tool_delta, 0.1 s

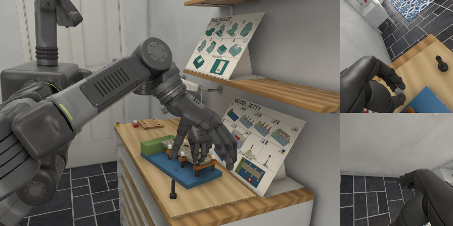R 65 242 517, 0 100 0, 97 0 -25, 96, tips 15 -12 123, 21 106 124, 4 106 125, -13 107 122, -28 104 102. L 95 425 888, 0 100 0, -36 0 93, 6, tips 16 -33 124, 24 -52 125, 6 -57 125, -10 -40 59, -21 -40 53. Base. Camera 1295, 0 27 96, 100 0 0

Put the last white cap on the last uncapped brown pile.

R500500501500500500500 L479532503499500502494t501485495i498507497m500508496r500499498l500499499 B500500500
